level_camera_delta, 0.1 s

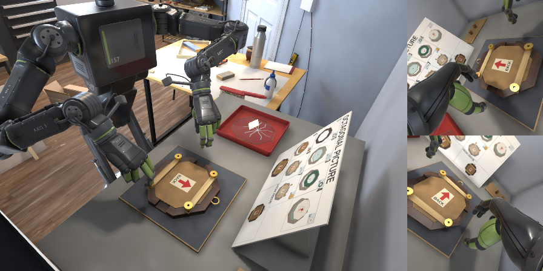R -164 502 426, -1 100 0, 91 0 -41, 60, tips 15 9 125, 24 84 125, 6 85 125, -10 40 66, -22 39 59. L 11 501 599, 0 100 -1, -32 1 95, 60, tips 15 -9 124, 24 -84 125, 6 -84 125, -10 -40 66, -21 -39 60. Base. Camera 632, 2 64 77, 100 -4 0

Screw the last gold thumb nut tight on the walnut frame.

R492484478500476500501t500500500i500499500m500500500r500500499l500500500 L479485537501480500499t500500500i500499500m500499500r500500500l500500500 B500500500
